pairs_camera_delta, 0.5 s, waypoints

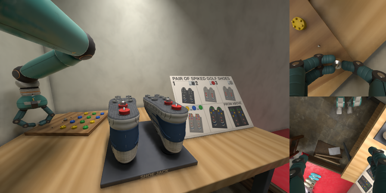R 325 -90 -6, 0 98 19, -69 -14 71, 126, tips 0 -75 146, 12 74 147, -12 74 147. L -499 137 452, 0 98 19, -65 14 -74, 10, tips 0 15 128, 12 -12 130, -12 -12 130. Base. Head 46 11. Camera 257, 0 -98 -19

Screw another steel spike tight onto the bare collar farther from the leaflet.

R: position x=+0 y=+0 z=+0 | L: position x=+153 y=-80 z=-81 rotation rx=+0.0 ry=-18.2 rz=-3.7 grip=-10 thumb thumb_x=+0 thumb_y=-3 thumb_z=-1 index index_x=+0 index_y=+2 index_z=-1 middle middle_x=+0 middle_y=+2 middle_z=-1 | base forward=+0 left=+0 turn_left=+0.0
